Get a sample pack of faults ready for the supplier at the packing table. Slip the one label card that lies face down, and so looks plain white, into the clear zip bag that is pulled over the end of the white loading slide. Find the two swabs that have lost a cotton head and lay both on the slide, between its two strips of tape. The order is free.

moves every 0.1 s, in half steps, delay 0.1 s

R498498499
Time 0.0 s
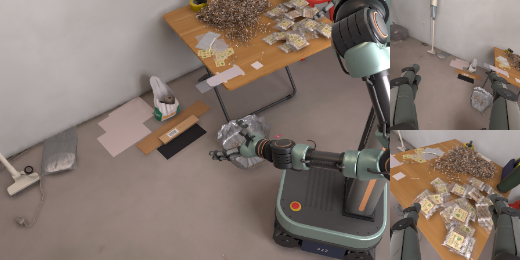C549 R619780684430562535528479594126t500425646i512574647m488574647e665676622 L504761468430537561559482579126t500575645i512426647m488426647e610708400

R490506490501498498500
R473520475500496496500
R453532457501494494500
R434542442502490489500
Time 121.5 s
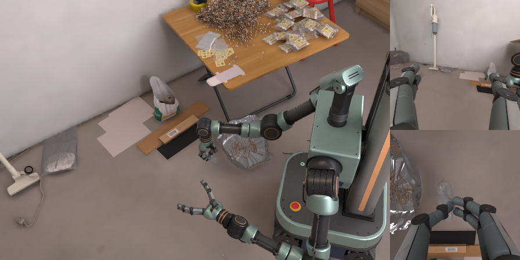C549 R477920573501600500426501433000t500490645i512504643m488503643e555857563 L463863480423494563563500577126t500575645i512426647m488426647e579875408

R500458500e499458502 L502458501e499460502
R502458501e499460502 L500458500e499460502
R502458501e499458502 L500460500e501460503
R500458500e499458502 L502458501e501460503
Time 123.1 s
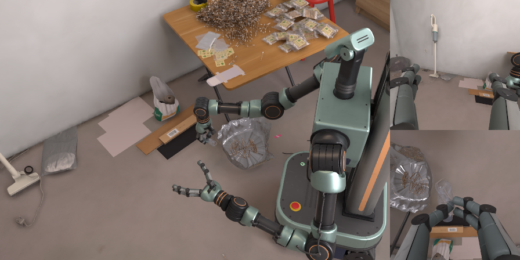C549 R476885573501600500426501433000t500490645i512504643m488503643e555822563 L463828480423494563563500577126t500575645i512426647m488426647e580840408

R502456501e499458502 L502454501e499460502
R500456500e499458502 L502456501e499460502
R500458500e499458502 L502458501e499462502
R503460499e499460502 L502460501e501462503
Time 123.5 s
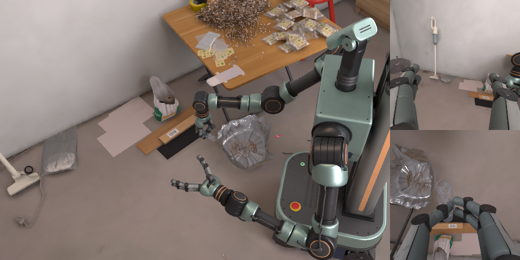C549 R476876573501600500426501433000t500490645i512504643m488503643e555813563 L463819480423494563563500577126t500575645i512426647m488426647e579831408

R503458499e499458502 L502458501e499460502
R503458499e499456502 L502458501e501460503
R500456500e499456502 L500454500e499458502
R500456500e499458502 L500454500e498458499
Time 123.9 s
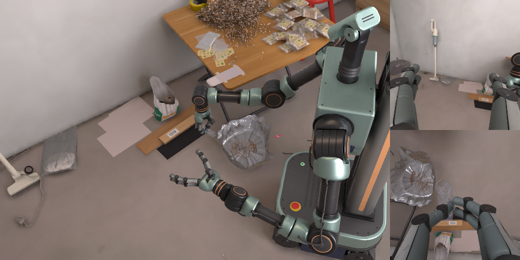C549 R477867573501600500426501433000t500490645i512504643m488503643e555804563 L463811480423494563563500577126t500575645i512426647m488426647e580822408

R502456501e499458502 L502456501e500460500
R502456501e499458502 L503458499e501460503
R502460501e499456502 L503460499e501460503
R502458501e499458502 L502458501e499460502
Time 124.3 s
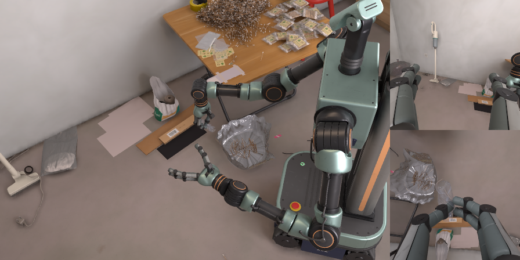C549 R476859573501600500426501433000t500490645i512504643m488503643e555795563 L463802480423494563563500577126t500575645i512426647m488426647e579813408

R502456501e499456502 L502454501e499460502
R503456499e499456502 L502456501e499460502
R503456499e499456502 L502456501e499460502
R500456500e499456502 L502456501e499460502
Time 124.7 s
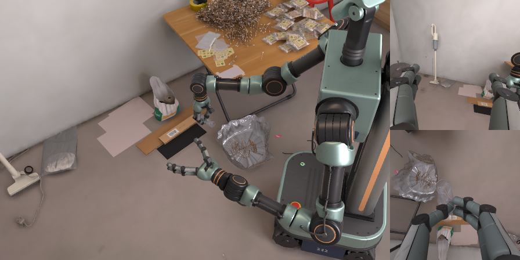C549 R477849573501600500426501433000t500490645i512504643m488503643e555786563 L463793480423494563563500577126t500575645i512426647m488426647e580804408

R500460500e498456503 L502458501e501462503
R502466501e498456503 L502464501e501462505
R502472501e498460503 L502472501e502466508
R502478501e498472503 L502478501e501476505
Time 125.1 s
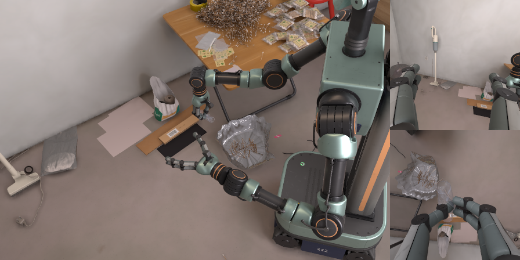C549 R476841573501600500426501433000t500490645i512504643m488503643e555777563 L463785480423494563563500577126t500575645i512426647m488426647e580795408

R502484501e499484502 L501484498e499486502
R502490501 L501492498
hold
hold
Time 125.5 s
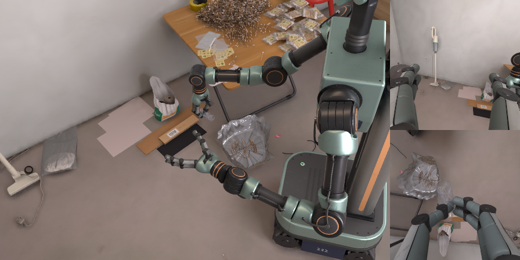C549 R476839573501600500426501433000t500490645i512504643m488503643e555773563 L463783480423494563563500577126t500575645i512426647m488426647e580792409

L502496501
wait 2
R503494499 L502492501
R503484499e499482502 L502482501e499486502
R503470499e498466503 L503470499e501472503
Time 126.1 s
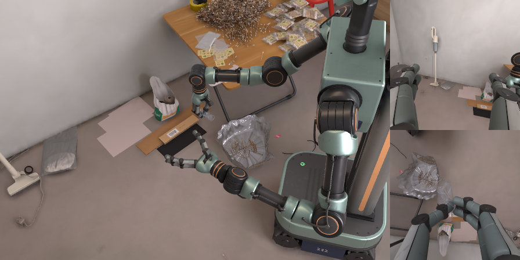C549 R476838573501600500426501433000t500490645i512504643m488503643e555773563 L463782480423494563563500577126t500575645i512426647m488426647e580792409

R500458500e498456503 L503460499e501462503
R502450501e499458502 L502450501e497458501
R502444501e499456502 L502442501e495456497
R503452499e499458502 L502450501e497458498
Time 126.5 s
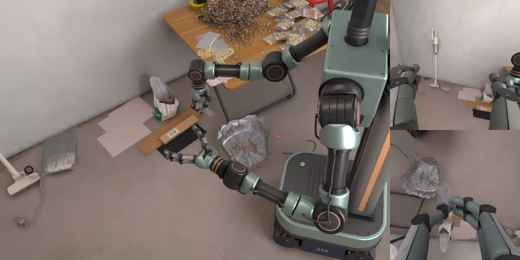C549 R476830573500600500426501433000t500490645i512504643m488503643e555766563 L463774480423494563563500577126t500575645i512426647m488426647e580784408

R502454501e499456502 L502454501e499460502
R502458501e499458502 L502458501e500462504
R502458501e499458502 L502456501e499460502
R502456501e499456502 L502456501e499460502
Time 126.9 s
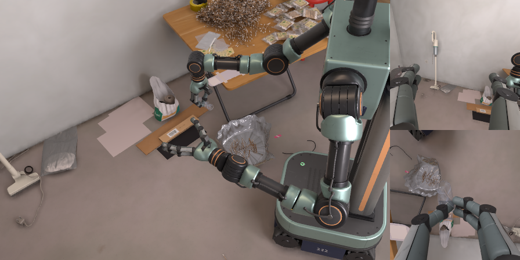C549 R476820573501600500426501433000t500490645i512504643m488503643e555757563 L463764480423494563563500577126t500575645i512426647m488426647e579775408

R503456499e499456502 L502456501e499460502
R503458499e499456502 L503458502e501460503
R502460501e498456503 L504458500e501460503
R502460501e498456503 L503458499e499460502
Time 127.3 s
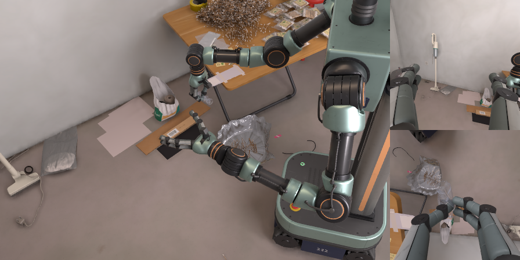C549 R476811573501600500426501433000t500490645i512504643m488503643e555748563 L463755480423494563563500577126t500575645i512426647m488426647e579766408

R502454501e499456502 L502454501e497460501
R503456499e499458502 L502456501e498462503
R502462501e498456503 L502460501e500462504
R502472501e497456505 L502472501e504466509
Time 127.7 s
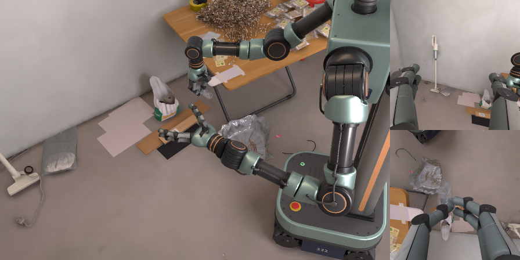C549 R476802573501600500426501433000t500490645i512504643m488503643e555739563 L463746480423494563563500577126t500575645i512426647m488426647e580757408

R502482501e498472503 L502484501e502480508
hold
hold
hold
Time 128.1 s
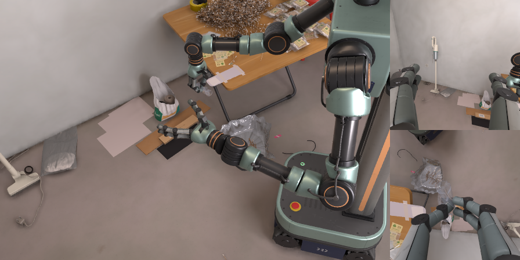C549 R477799573501600500426501433000t500490645i512504643m488503643e555733563 L463742480423494563563500577126t500575645i512426647m488426647e580752409

hold
R503498499497500501500 L503496502
R498500499492508507500 L504500514498506499500
R493500496486520513500 L503502527499514497500
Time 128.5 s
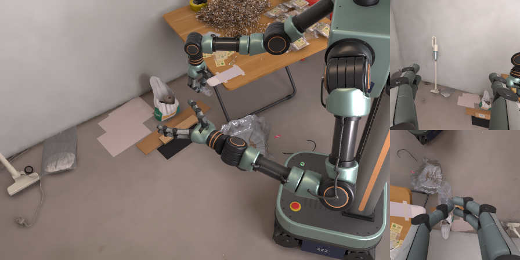C549 R476799572500600500426500433000t500490645i512504643m488503643e555733563 L463742480423494563563500577126t500575645i512426647m488426647e580752409

R489498496480530519500 L505502540499520495500
R487494495474536522500 L509502549499526495500
R490490494472536521500 L510500552499528495500
R491486495471538523500 L513496554499530495500
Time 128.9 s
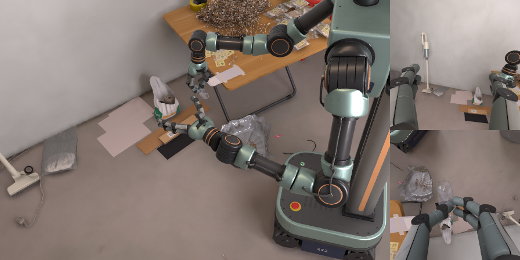C549 R473799571487598487415482450000t500490645i512504643m488503643e560738565 L464744488432497573573499568126t500575645i512426647m488426647e576754414

R490480497469536522500 L518496549499530495500
R493474496467534521500 L519494548499530495500
R494466494466534520500 L521490547499530497500
R498462496464534519500 L524488546499530497500
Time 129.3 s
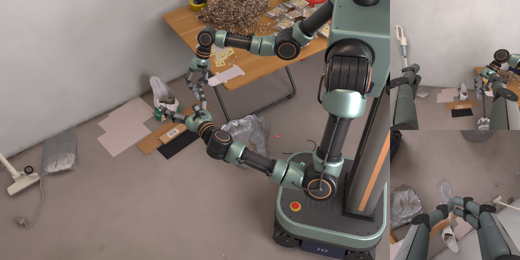C549 R471795569467590471410461481000t500490645i512504643m488503643e568745568 L467743500450500587587496550126t500575645i512426647m488426647e570756421

R502456497462532518500 L528486544498530499500
R507450495462530518500 L530484540500530500500
R511442493459528516500 L531484539500532500500
R514438492457526515500 L532482537500532500500
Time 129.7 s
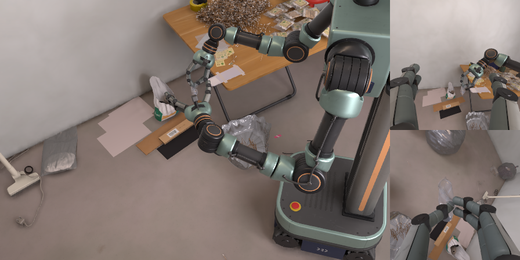C549 R470785568448574458415449516000t500490645i512503643m488503643e577751571 L473741510470500596595495530126t500575645i512426647m488426647e564757428

R519434490457522515500 L532480532499532502500
R526428487455520514500 L534480529501532503500
R531422486452516512500 L534478524501530503500
R535420483450514511500 L535478523501530503500
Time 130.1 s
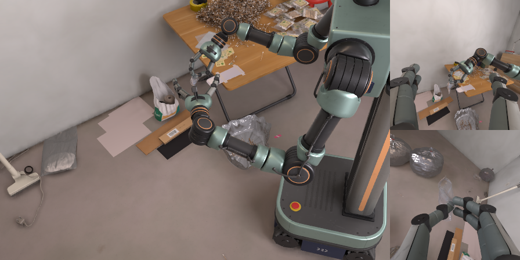C549 R474771566433553448426452547000t500490645i512503643m488503643e588756574 L480737517494500600600496506126t500575645i512426647m488426647e557757436

R543418481451510509500 L536478521500532504500
R547420479452506507500 L537480516500530504500
R548422477455502506500 L528482511500524504500
R551422476456500505500 L521486507501518503500
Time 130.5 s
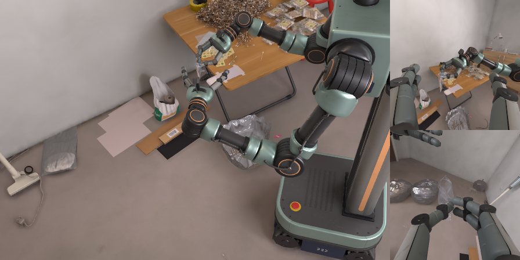C549 R482753562426528439433470568000t500490645i512503643m488503643e599759577 L488733522517500599599498483126t500575645i512426647m488426647e552756442

R553422475457498503500 L512492503
R552428477460496502500
R546442480465494501500
R534460485475494499500 L501498498499500502500
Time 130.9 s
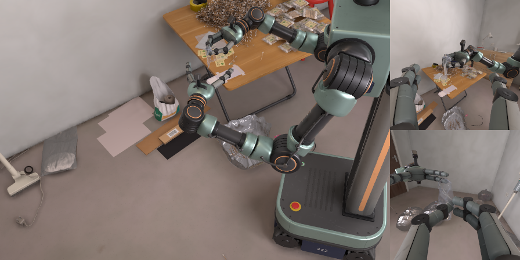C549 R493736557426507433433492573000t500490645i512503643m488503643e609760579 L491732523525500597597500475126t500575645i512426647m488426647e550755445

R517478491
R506492497
hold
hold
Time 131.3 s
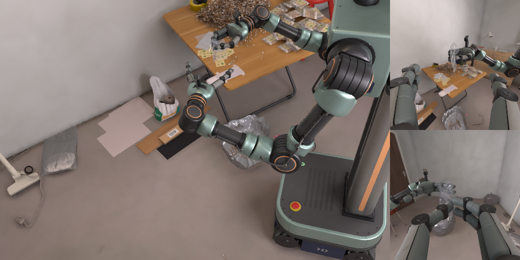C549 R498730555428500431431500572000t500490645i512503643m488503643e612760580 L491732523525501597597500475126t500575645i512426647m488426647e549755445

hold
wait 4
R503498499507500500500 L504502509t500492500i500509500m500509500
R503498502515500497500 L507506520500502500500t500488500i500512500m500512500
R504498505520500498500 L508508523t500489500i500511500m500511500
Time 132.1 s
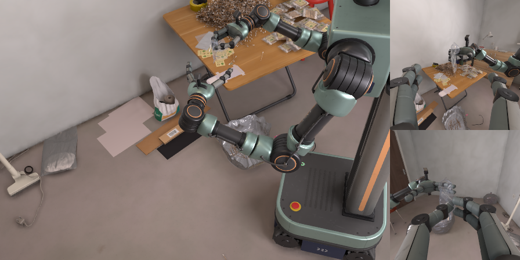C549 R498731555428503431431498572000t500490645i512503643m488503643e612760580 L491732524525501597597500475122t500571646i512431647m488431647e550755445

R502500504521500496500 L506508522t500491500i500511500m500511500
R502500504523500497500 L506508522500502500500t500493500i500511500m500511500
R503498502520500498500 L506508522t500494500i500511500m500511500
R503498502520500498500 L506508522t500494500i500511500m500511500
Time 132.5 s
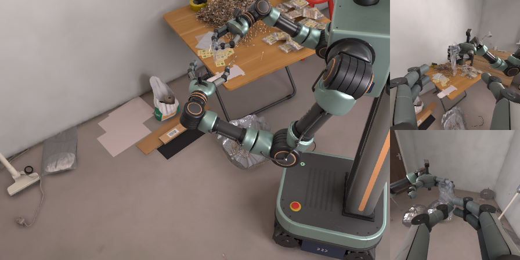C549 R498731556428515432430488571000t500490645i512503643m488503643e610760583 L492734529526500596596500474096t500559646i512445647m488445647e550755451

R502498504520500498500 L507508520502502501500t500494500i500511500m500511500
R502496504521500496500 L507508520t500493500i500511500m500511500
R503498502521500496500 L506508522t500492500i500511500m500511500
R502498501520500498500 L506506522500502500500t500491500i500512500m500512500
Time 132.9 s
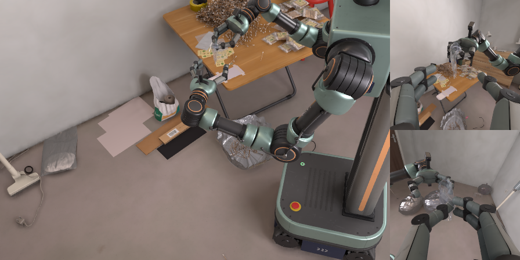C549 R499731557429527435430479568000t500490645i512503643m488503643e607759584 L493737534527500596596500473076t500551646i512458647m488458647e551755455

R502498501520500498500 L505506519t500491500i500512500m500512500
R503498502523500497500 L505504512t500491500i500511500m500511500
R503498502520500498500 Lt500491500i500506500m500506500
R502498501513500498500 Lt500489500i500504500m500504500
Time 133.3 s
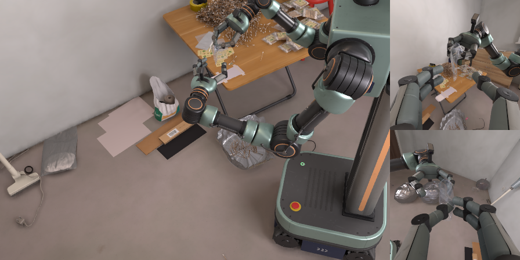C549 R499732558429538441430469564000t500490645i512503643m488503643e602759582 L494738538528500596596500472052t500540646i512471647m488471647e552755459

Lt500488500
Lt500495499i500505499m500505499
Lt500497500i500501500m500501500
Lt500497500
Lt500497500i500498500m500498500
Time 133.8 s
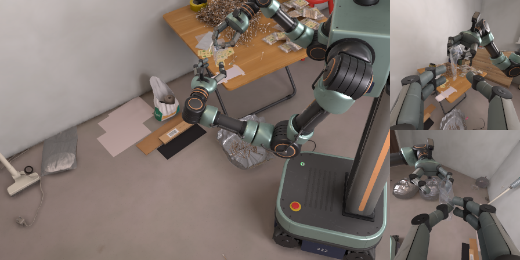C549 R499732558429540442430468563000t500490645i512503643m488503643e600759581 L494738538528500596596500472037t500529646i512475647m488475647e552755459

L501498498
hold
L501498498
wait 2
L503498506
L506498517
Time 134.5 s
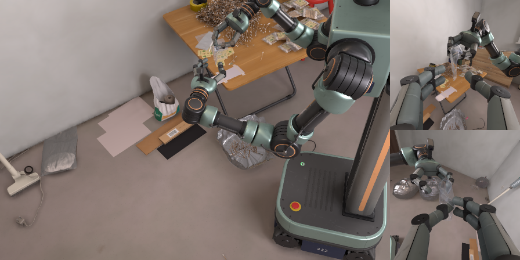C549 R499732558429540442430468563000t500490645i512503643m488503643e600759581 L494738537528500596596500472036t500527646i512474647m488474647e552755459

L508498523
L509498521
L507500520498500499500
L508500518
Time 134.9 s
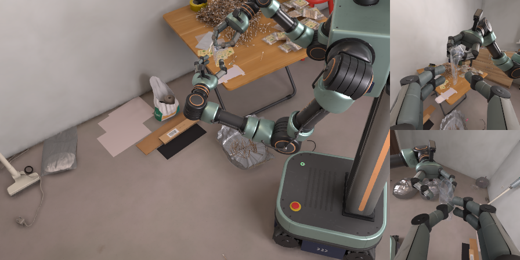C549 R499732558429540442430468563000t500490645i512503643m488503643e600759581 L495738542528500596596500472036t500527646i512474647m488474647e553755463

L505500512
hold
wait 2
Lt500488499i500509500m500509500
Lt500488499
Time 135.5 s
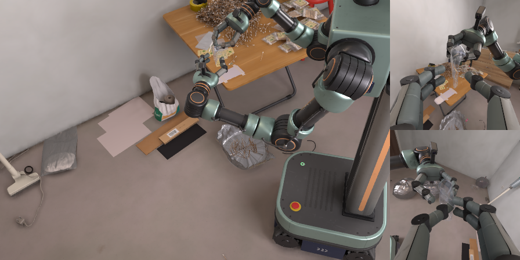C549 R499732558429540442430468563000t500490645i512503643m488503643e601759581 L495739545528500596596500472036t500527646i512474647m488474647e553755465

Lt500491500i500510500m500510500
hold
hold
hold
